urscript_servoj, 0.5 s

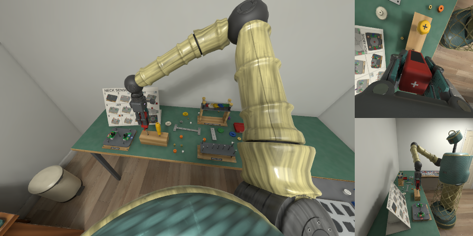R joints 126 27 49 111 -64 -60 6, 676 -60 221, -1 0 -100, -85 53 1, 42. Torso joints 672. Base. Head -24 44. Camera 125 -35 725, 66 -30 -69, -41 -91 0
servoj([2.1971, 0.4645, 0.8466, 1.9310, -1.1140, -1.0469, 0.1131])
rq_move(160)
set_torso([0.672])
set_base([0.000, 0.000, 0.0000])
set_head([-0.4258, 0.7657])

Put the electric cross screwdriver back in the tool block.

servoj([2.1520, 0.4477, 0.8160, 1.9336, -1.1638, -0.9922, 0.1394])
rq_move(183)
